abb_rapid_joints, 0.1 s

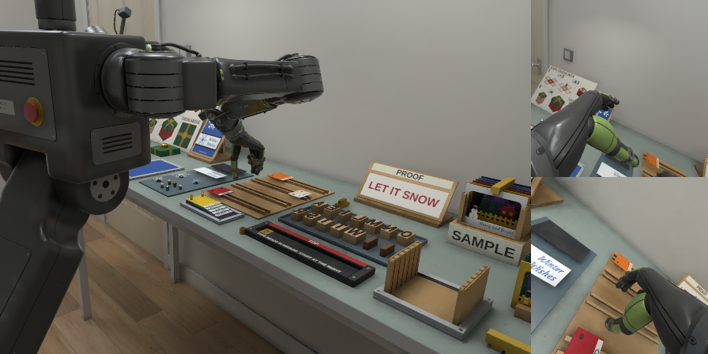R joints 92 24 -110 100 -131 76 -76, 529 -78 879, 1 -1 -100, 96 -26 1, 61, tips 15 9 125, 24 84 126, 6 85 125, -10 40 66, -22 39 59. L joints 42 29 -8 135 34 -88 79, 495 151 1175, 51 -69 -51, -86 -43 -26, 96, tips 15 12 123, 21 -106 124, 4 -106 125, -13 -107 122, -28 -104 102. Torso joints 412. Base. Camera -461 -714 1229, 83 48 -30, 51 -86 4
T_ROB_R: MoveAbsJ [91.7,23.5,-110.1,100.4,-131.0,76.3,-76.1], vmax, fine, tool0;
T_ROB_R: g_MoveTo 60.7;
T_ROB_R: Set_thumb [14.9,8.8,124.6];
T_ROB_R: Set_index [24.1,84.4,125.5];
T_ROB_R: Set_middle [6.4,84.6,125.2];
T_ROB_R: Set_ring [-10.0,40.1,65.8];
T_ROB_R: Set_little [-21.6,39.1,59.4];
T_ROB_L: MoveAbsJ [42.0,28.6,-8.1,134.7,34.2,-88.0,78.8], vmax, fine, tool0;
T_ROB_L: g_MoveTo 96.0;
T_ROB_L: Set_thumb [15.0,12.0,123.1];
T_ROB_L: Set_index [21.1,-105.6,124.2];
T_ROB_L: Set_middle [4.0,-106.2,125.3];
T_ROB_L: Set_ring [-12.6,-106.9,121.5];
T_ROB_L: Set_little [-28.2,-104.4,102.2];
Set_torso [411.6];
Set_base [0.0,0.0,0.0];

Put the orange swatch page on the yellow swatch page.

T_ROB_R: MoveAbsJ [90.9,21.6,-109.6,88.6,-129.1,70.3,-84.0], vmax, fine, tool0;
T_ROB_R: g_MoveTo 61.0;
T_ROB_R: Set_thumb [14.9,9.1,124.6];
T_ROB_R: Set_index [24.0,84.6,125.5];
T_ROB_R: Set_middle [6.4,84.7,125.2];
T_ROB_R: Set_ring [-10.0,40.2,65.9];
T_ROB_R: Set_little [-21.6,39.0,59.3];
